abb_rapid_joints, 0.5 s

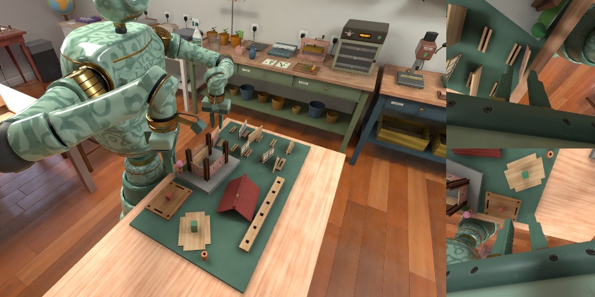R joints 122 76 -99 120 148 -126 75, 374 -360 277, -1 0 -100, 24 -97 0, 24. L joints 72 26 -77 118 117 -128 44, 370 72 113, 1 1 -100, -100 -1 -1, 24. Torso joints 355. Base. Camera 619 -767 710, -19 74 -64, 97 26 1
T_ROB_R: MoveAbsJ [121.7,75.9,-99.0,119.5,148.3,-126.0,74.9], vmax, fine, tool0;
T_ROB_R: g_MoveTo 23.9;
T_ROB_L: MoveAbsJ [72.3,26.0,-76.9,118.0,117.2,-127.9,44.0], vmax, fine, tool0;
T_ROB_L: g_MoveTo 23.9;
Set_torso [354.6];
Set_base [0.0,0.0,0.0];

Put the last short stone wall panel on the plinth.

T_ROB_R: MoveAbsJ [121.8,75.9,-99.0,119.5,148.4,-126.2,75.0], vmax, fine, tool0;
T_ROB_L: MoveAbsJ [66.6,29.9,-75.9,120.3,112.0,-127.3,43.3], vmax, fine, tool0;
Set_base [0.1,0.0,0.0];
